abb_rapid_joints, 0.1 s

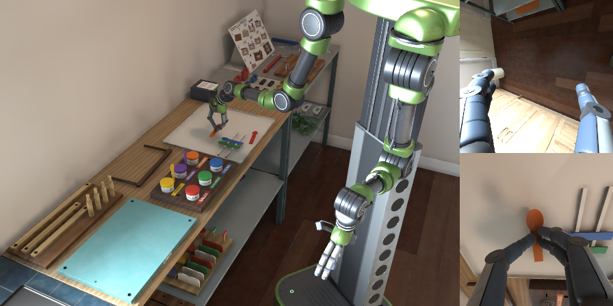R joints 73 14 68 26 -44 144, 272 -724 61, 7 -3 -100, -65 76 -7, 3, tips 0 -9 145, 12 11 146, -12 11 147. L joints 26 -17 120 5 -109 6, 385 357 166, 50 24 -83, -69 -46 -55, 126, tips 0 75 145, 12 -74 147, -12 -74 147. Torso joints 816. Base. Camera 1107 1171 1305, -36 -75 -56, -90 43 0
T_ROB_R: MoveAbsJ [73.5,13.7,68.5,25.8,-44.3,143.9], vmax, fine, tool0;
T_ROB_R: g_MoveTo 2.9;
T_ROB_R: Set_thumb [0.0,-9.1,144.7];
T_ROB_R: Set_index [11.5,11.2,146.1];
T_ROB_R: Set_middle [-11.5,10.7,147.2];
T_ROB_L: MoveAbsJ [25.9,-17.1,120.4,4.8,-109.1,6.4], vmax, fine, tool0;
T_ROB_L: g_MoveTo 126.1;
T_ROB_L: Set_thumb [0.0,75.2,145.4];
T_ROB_L: Set_index [11.5,-74.1,146.5];
T_ROB_L: Set_middle [-11.5,-74.1,146.5];
Set_torso [816.0];
Set_base [0.0,0.0,0.0];

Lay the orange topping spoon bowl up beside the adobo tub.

T_ROB_R: MoveAbsJ [69.4,6.2,78.8,34.3,-43.5,122.1], vmax, fine, tool0;
T_ROB_R: g_MoveTo 0.0;
T_ROB_R: Set_thumb [0.0,4.8,137.8];
T_ROB_R: Set_index [11.5,1.9,141.9];
T_ROB_R: Set_middle [-11.5,-1.5,141.8];
